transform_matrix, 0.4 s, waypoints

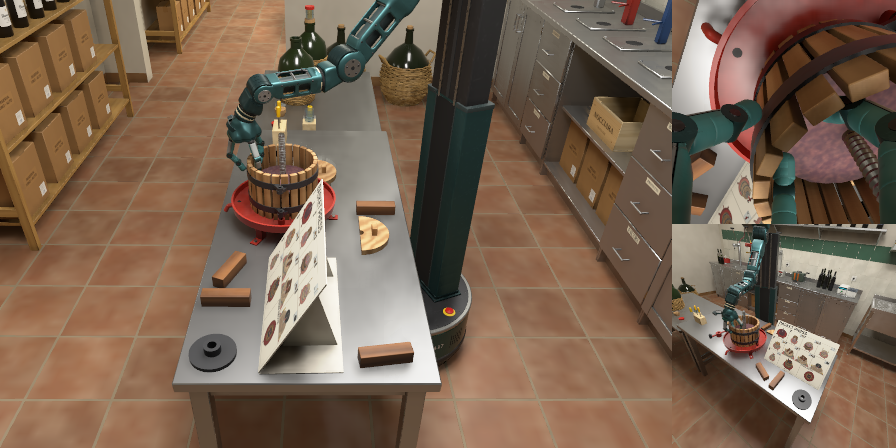R 604 -2 188, -13 5 -99, -91 38 14, 47, tips 0 -28 152, 29 17 152, -29 17 153. Base. Camera 980 1426 982, -35 -75 -57, -91 41 2
matrix: -0.385 -0.914 -0.125 0.604 -0.923 0.382 0.051 -0.002 0.001 0.135 -0.991 0.188; gripper: 0.047; thumb: 0.000 -0.028 0.152; index: 0.029 0.017 0.152; middle: -0.029 0.017 0.153
base: 0.000 0.000 0.000

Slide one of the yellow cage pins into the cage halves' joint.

matrix: -0.385 -0.914 -0.129 0.603 -0.923 0.381 0.052 -0.003 0.001 0.139 -0.990 0.249; gripper: 0.039; index: 0.024 0.014 0.153; middle: -0.024 0.014 0.153
